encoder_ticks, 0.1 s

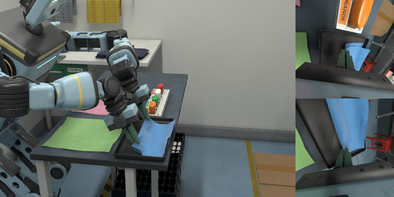R joints 134 50 -106 108 -109 67 -27, 597 -254 47, 43 1 -90, 90 0 43, 2. L joints 127 2 -98 81 70 -78 -7, 597 -55 41, 42 0 -91, 91 1 42, 2. Torso joints 299. Base. Camera 843 -1302 642, -17 91 -38, 98 18 -2
3570,2622,843,3275,805,2807,1738,2,3498,2075,928,2965,2845,1159,1963,2,299,0,0,2048

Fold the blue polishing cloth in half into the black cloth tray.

3562,2639,839,3313,783,2809,1764,0,3491,2085,924,3008,2832,1153,1998,0,299,0,0,2048
